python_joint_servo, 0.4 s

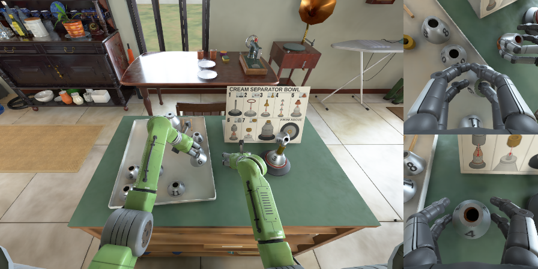R joints -5 -37 76 63 16 -66 111, 598 -163 37, 71 3 -70, 4 -100 0, 75, tips 19 -47 147, 18 44 147, -18 48 147, -18 -46 147. L joints -7 -7 74 44 59 -110 103, 593 32 92, 27 -44 -86, -59 -78 21, 0, tips 18 6 146, 18 -7 146, -18 -10 146, -18 9 145. Torso joints 726. Base. Camera 114 -1 694, 70 0 -72, 0 -100 0
right.servo_j([-0.080, -0.645, 1.323, 1.094, 0.279, -1.151, 1.932])
right.gripper.move(0.075)
right.move_thumb(0.019, -0.047, 0.147)
right.move_index(0.018, 0.044, 0.147)
right.move_middle(-0.018, 0.048, 0.147)
right.move_ring(-0.018, -0.046, 0.147)
left.servo_j([-0.123, -0.123, 1.291, 0.772, 1.035, -1.917, 1.800])
left.gripper.move(0.000)
left.move_thumb(0.018, 0.006, 0.146)
left.move_index(0.018, -0.007, 0.146)
left.move_middle(-0.018, -0.010, 0.146)
left.move_ring(-0.018, 0.009, 0.145)
torso.move(0.726)
base.move(0.000, 0.000, 0.000)

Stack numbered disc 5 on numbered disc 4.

right.servo_j([-0.080, -0.649, 1.335, 1.099, 0.285, -1.166, 1.935])
right.gripper.move(0.068)
right.move_thumb(0.019, -0.043, 0.147)
right.move_index(0.018, 0.040, 0.147)
right.move_middle(-0.018, 0.044, 0.147)
right.move_ring(-0.018, -0.043, 0.147)
left.move_thumb(0.018, 0.003, 0.144)
left.move_index(0.018, -0.004, 0.145)
left.move_middle(-0.018, -0.008, 0.145)
left.move_ring(-0.018, 0.007, 0.144)
